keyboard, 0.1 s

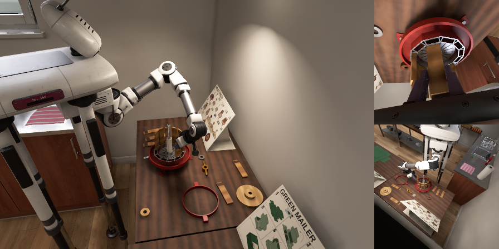R -25 773 924, -38 80 46, -77 0 -64, 32. Base. Camera 1730, 1 57 82, 100 -2 0

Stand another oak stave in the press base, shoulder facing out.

> f2 x32
